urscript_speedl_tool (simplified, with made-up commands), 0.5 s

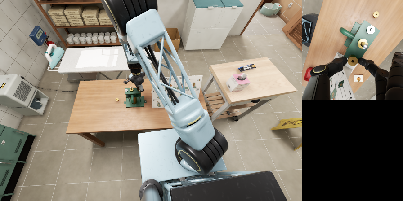R -100 842 593, 0 100 1, -49 0 87, 31, tips 0 -28 175, 30 119 162, 0 26 178, -30 120 161. Base. Camera 1880, 0 87 49, 100 0 0

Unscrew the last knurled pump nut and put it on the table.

speedl(in_tool([0.001, 0.000, -0.002, 0.01, 0.00, 1.76]), a=5)
rq_move(206)
set_thumb([0.000, 0.002, 0.000])
set_index([0.000, 0.013, -0.013])
set_middle([0.000, 0.003, 0.000])
set_ring([0.000, 0.010, -0.008])
set_base([0.000, 0.000, 0.000])
